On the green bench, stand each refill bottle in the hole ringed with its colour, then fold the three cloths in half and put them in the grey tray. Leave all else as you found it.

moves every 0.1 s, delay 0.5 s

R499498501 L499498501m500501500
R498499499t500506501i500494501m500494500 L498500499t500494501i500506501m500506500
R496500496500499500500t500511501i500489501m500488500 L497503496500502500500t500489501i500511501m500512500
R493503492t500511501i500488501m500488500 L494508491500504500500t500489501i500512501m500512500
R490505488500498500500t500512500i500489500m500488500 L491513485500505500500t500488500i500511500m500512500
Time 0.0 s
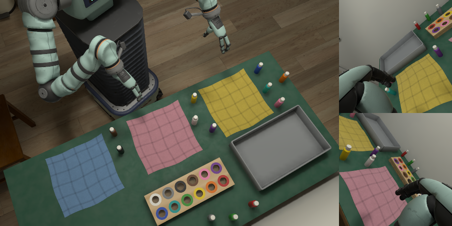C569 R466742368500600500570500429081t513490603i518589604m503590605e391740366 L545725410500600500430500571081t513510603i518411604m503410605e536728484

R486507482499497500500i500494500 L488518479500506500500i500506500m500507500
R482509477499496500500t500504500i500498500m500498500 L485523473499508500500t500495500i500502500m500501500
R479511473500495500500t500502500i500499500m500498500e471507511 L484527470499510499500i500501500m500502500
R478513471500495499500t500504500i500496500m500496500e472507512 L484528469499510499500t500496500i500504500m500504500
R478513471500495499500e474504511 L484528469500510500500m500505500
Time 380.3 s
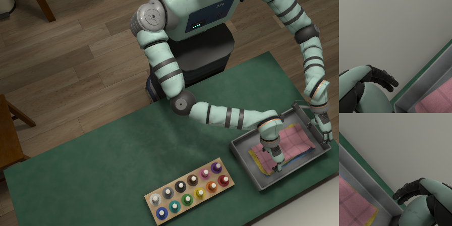C569 R597760307500600500548500412066t513500605i518579606m504579606e514723347 L646761331510598482453521586064t513499604i518422606m503422606e643737431

R467493532e473509498 L478492538505501502500
R467493532500501501500e475507498 L478493538505501503500
R467494533e477507499 L479493538505501503500
R468494533501501501500 L479493538505501502500
R468494533 L479492538505501502500
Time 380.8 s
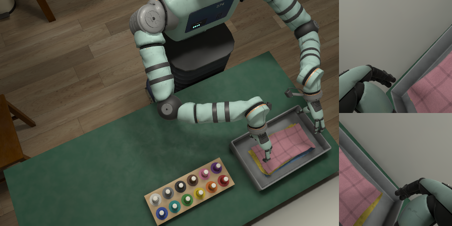C569 R586758318501600499548499412081t513489603i518588605m504589606e502729346 L638758345507599487453515587081t513510603i518411604m503411606e645740438

R469494531501501501500 L480492536504500503500
R473494527 L482494532504500502500
R479495522 L486495525504501502500
R485497515 L491496517
R491498509 L494497509502500501500
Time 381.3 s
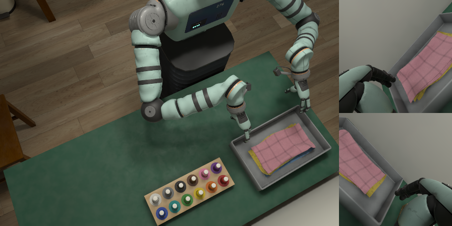C569 R568754336501600499546499411081t513489603i518587605m504590606e488734345 L627755365503600494455507589081t513510603i518411604m503411605e648740449

L497498504
hold
L499499501
hold
hold
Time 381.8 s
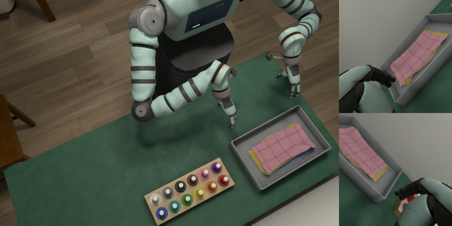C569 R557753348501600500546500411081t513489603i518587605m504590606e480733345 L619753379500600499455501589081t513510603i518411604m503411605e651738455

hold
hold
hold
hold
hold
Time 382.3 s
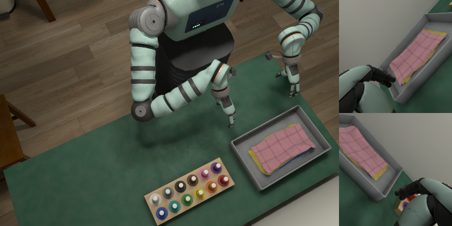C569 R556753348500600500546500411081t513489603i518587605m504590606e479733344 L619753380500600500455500589081t513510603i518411604m503411605e652737454

hold
hold
hold
hold
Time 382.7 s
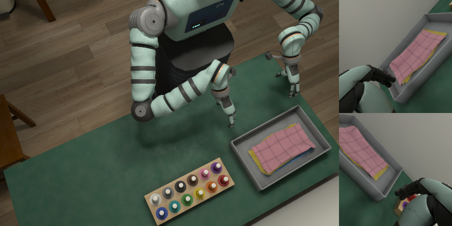C569 R556753348500600500546500411081t513489603i518587605m504590606e479733344 L619753380500600500455500589081t513510603i518411604m503411605e652737454

hold
hold
hold
hold
hold
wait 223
done
